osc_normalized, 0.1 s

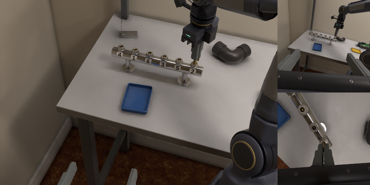R 280 -495 122, 0 0 -100, -43 -90 0, 2. L 360 46 255, 9 -98 -18, -99 -12 13, 110. Camera 185 394 894, 20 -65 -73, -95 -31 2

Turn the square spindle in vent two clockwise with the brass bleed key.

[0.002, -0.002, 0.000, 0.000, 0.000, -0.004, 1.00, 0.000, 0.000, 0.000, 0.000, 0.000, 0.000, -1.00]
